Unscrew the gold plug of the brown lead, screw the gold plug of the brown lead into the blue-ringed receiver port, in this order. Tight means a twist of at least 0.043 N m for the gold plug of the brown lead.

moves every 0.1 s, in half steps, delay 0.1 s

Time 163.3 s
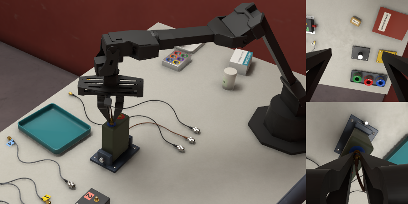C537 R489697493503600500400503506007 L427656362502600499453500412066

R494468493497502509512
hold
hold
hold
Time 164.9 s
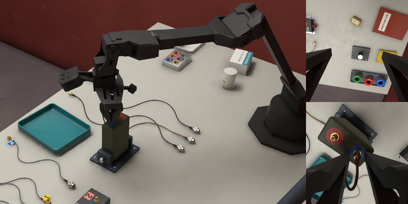C537 R488697492501600499524498403019 L427656362502600499453500412066

R498468492495346510500
R500470492495346510500
R500470494497356509481
R499470496497396509500
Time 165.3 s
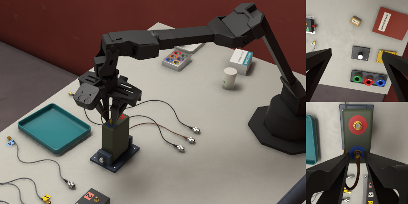C537 R488697491502600497591497458019 L427656362502600499453500412066

hold
R496470499
R496470499498502507500
R494470500498546507500
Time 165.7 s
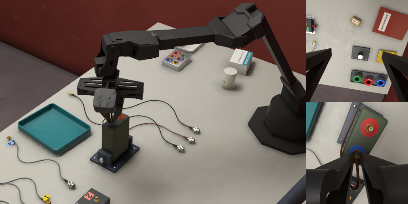C537 R489697491503600497599497490007 L427656362502600499453500412066

R492470500500596506500
R492470500499634504500
R492470500499650504500
R494470500499652504500
